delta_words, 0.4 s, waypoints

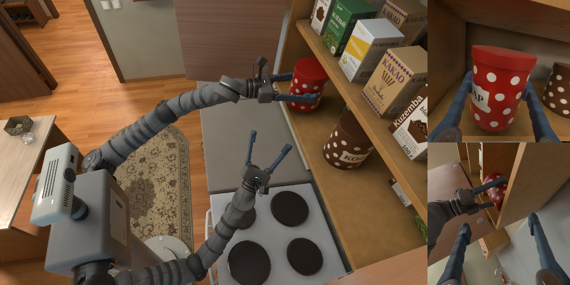R 178 660 499, 40 -68 61, 91 37 -19, 124. L 281 496 589, 100 0 2, 2 0 -100, 101. Camera 2040, -3 80 60, 100 4 0

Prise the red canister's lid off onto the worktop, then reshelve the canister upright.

R down 3 near 1 tipleft 1 L left 3 up 6 tipaway 0 close 9
